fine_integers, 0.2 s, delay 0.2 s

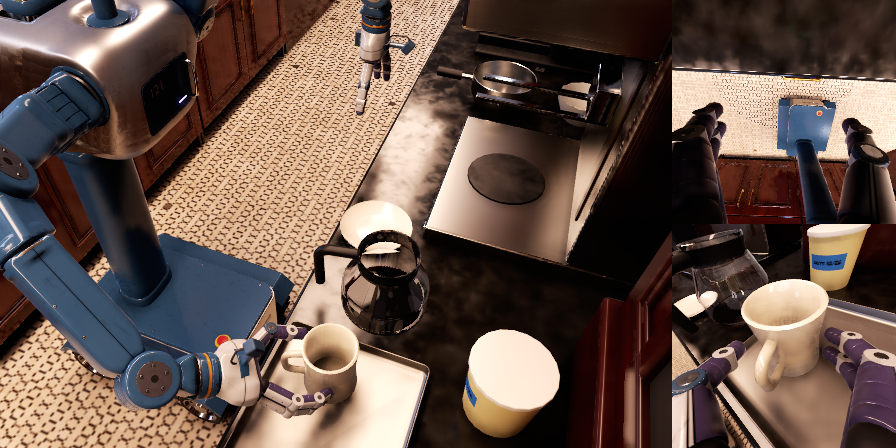R 669 -414 60, 66 62 -42, 65 -75 -10, 87, tips 0 -52 145, 12 52 147, -12 52 147. L 546 225 127, 0 0 -100, 0 -100 0, 126, tips 0 75 145, 12 -74 147, -12 -74 147. Camera 850 -777 785, -25 65 -72, 93 37 1
66926,-41449,6033,-22024,-7356,-13466,8719,0,-5234,14531,1151,5196,14696,-1151,5194,14684,54596,22478,12656,-31410,3,61,12610,0,7515,14544,1151,-7409,14653,-1152,-7409,14653

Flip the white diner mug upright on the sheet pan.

65027,-41899,6225,-25081,-5734,-12486,8767,0,-5234,14525,1152,5209,14692,-1152,5262,14666,54615,22479,12645,-31414,2,23,12610,0,7515,14544,1151,-7409,14653,-1152,-7409,14653
